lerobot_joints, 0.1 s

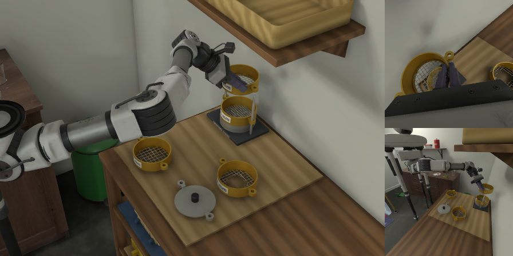R joints 8 107 -99 87 -122 80 92, 873 304 206, 75 -9 -65, -12 -99 0, 6. Torso joints 653. Camera 554 -934 1138, 10 75 -65, 99 -13 0
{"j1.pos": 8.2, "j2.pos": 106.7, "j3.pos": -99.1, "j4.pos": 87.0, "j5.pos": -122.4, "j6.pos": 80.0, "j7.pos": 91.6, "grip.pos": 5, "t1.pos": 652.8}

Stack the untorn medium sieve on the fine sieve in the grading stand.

{"j1.pos": 8.3, "j2.pos": 106.5, "j3.pos": -99.2, "j4.pos": 87.2, "j5.pos": -122.7, "j6.pos": 79.8, "j7.pos": 91.9, "grip.pos": 0, "t1.pos": 652.8}
